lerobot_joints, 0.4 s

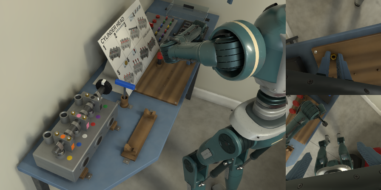R joints 120 32 -87 112 -59 97 -98, 342 -86 416, 0 0 -100, 0 -100 0, 110. L joints 56 7 -80 70 56 -83 75, 464 -8 13, 0 0 -100, -23 97 0, 16. Torso joints 474. Base. Camera -415 815 942, 59 -37 -72, -47 -88 7
{"right_j1.pos": 119.9, "right_j2.pos": 32.3, "right_j3.pos": -86.9, "right_j4.pos": 111.9, "right_j5.pos": -59.1, "right_j6.pos": 97.4, "right_j7.pos": -97.5, "right_grip.pos": 100, "left_j1.pos": 55.9, "left_j2.pos": 6.7, "left_j3.pos": -79.6, "left_j4.pos": 69.8, "left_j5.pos": 56.0, "left_j6.pos": -83.5, "left_j7.pos": 75.5, "left_grip.pos": 15, "t1.pos": 473.8, "forward.pos": 0.0, "left.pos": 0.0, "turn_left.pos": 0.0}

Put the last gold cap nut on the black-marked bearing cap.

{"right_j1.pos": 119.9, "right_j2.pos": 32.2, "right_j3.pos": -86.9, "right_j4.pos": 111.9, "right_j5.pos": -59.1, "right_j6.pos": 97.4, "right_j7.pos": -97.5, "right_grip.pos": 100, "left_j1.pos": 55.9, "left_j2.pos": 6.7, "left_j3.pos": -79.6, "left_j4.pos": 69.8, "left_j5.pos": 56.0, "left_j6.pos": -83.5, "left_j7.pos": 75.5, "left_grip.pos": 0, "t1.pos": 473.8, "forward.pos": 0.0, "left.pos": -0.2, "turn_left.pos": 0.0}
